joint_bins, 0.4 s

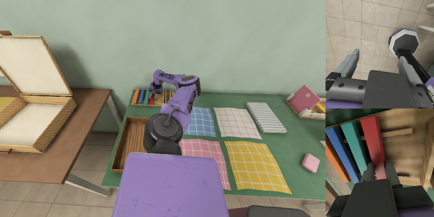R joints 101 117 58 63 -48 -69 46, 188 -783 28, 31 0 -95, -95 -2 -31, 29. L joints 91 113 121 124 -1 -159 86, 270 471 352, 0 0 -100, 0 -100 0, 94. Torso joints 752. Base. Head -86 48. Camera 56 -79 686, 5 -67 -74, -100 -7 0

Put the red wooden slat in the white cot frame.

114 133 151 138 126 117 139 73 128 128 128 128 128 128 128 255 128 128 128 128 128 128
